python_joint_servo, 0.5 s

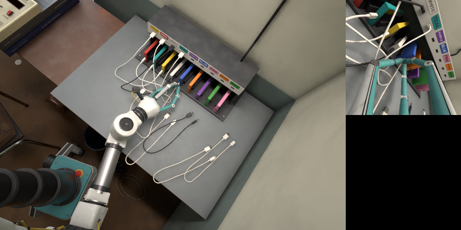R joints -15 18 -5 97 -55 -30 137, 567 -410 49, 88 -37 -31, -18 -85 50, 0, tips 0 -7 199, 3 2 197, -6 6 200. Torso joints 465. Base. Camera 180 -464 841, 32 3 -95, 33 -94 8
arm.servo_j([-0.261, 0.311, -0.095, 1.695, -0.962, -0.532, 2.388])
arm.gripper.move(0.000)
arm.move_thumb(0.000, -0.007, 0.199)
arm.move_index(0.003, 0.002, 0.197)
arm.move_middle(-0.006, 0.006, 0.200)
torso.move(0.465)
base.move(0.000, 0.000, 0.000)

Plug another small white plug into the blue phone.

arm.servo_j([-0.261, 0.314, -0.098, 1.690, -0.967, -0.532, 2.396])
arm.gripper.move(0.012)
arm.move_thumb(0.000, 0.008, 0.193)
arm.move_index(-0.013, -0.007, 0.190)
arm.move_middle(0.014, -0.008, 0.190)
